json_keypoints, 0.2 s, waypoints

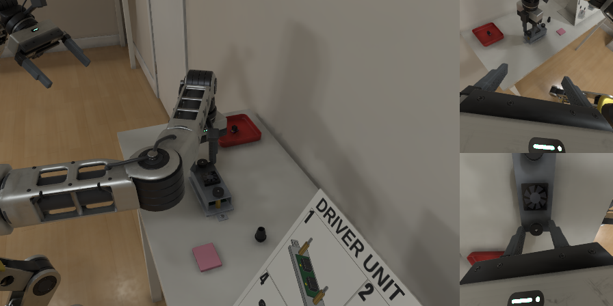R 533 -226 859, 0 0 -100, -98 20 0, 48. L 370 65 1049, 27 -73 -63, -95 -31 -5, 110. Camera 35 -808 1450, 57 56 -59, 71 -70 2
{"right": {"points": [532.9, -225.5, 978.6, 566.1, -232.2, 858.6, 499.9, -219.0, 858.5]}, "left": {"points": [338.3, 152.6, 1124.5, 308.6, 45.5, 1045.3, 432.2, 85.3, 1051.8]}}

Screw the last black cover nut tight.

{"right": {"points": [532.9, -225.5, 979.1, 566.1, -232.3, 859.1, 500.0, -218.9, 859.0]}, "left": {"points": [338.3, 152.5, 1124.6, 308.6, 45.5, 1045.3, 432.2, 85.2, 1051.8]}}
